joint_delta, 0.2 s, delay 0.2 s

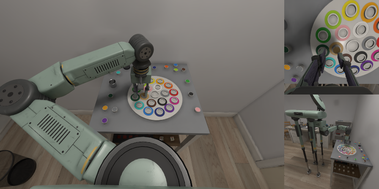R joints -67 95 78 128 79 96 117, 595 12 860, 1 0 -100, 0 -100 0, 36. Torso joints 604. Base. Head 1 53. Camera 230 1 1325, 60 1 -80, 2 -100 0

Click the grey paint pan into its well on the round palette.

R333490479557484512608500 B500500500 E499500
